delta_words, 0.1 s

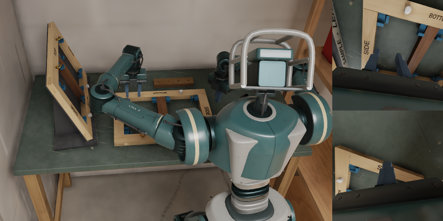R 274 1066 1257, 1 100 0, 67 -1 -74, 0. L -103 1032 1237, 0 100 0, 99 0 11, 40. Base. Camera 1149, 3 67 74, 100 -4 0

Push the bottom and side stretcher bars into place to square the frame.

R left 13 down 14 away 47 cw 22 open 1 L right 0 B500500500
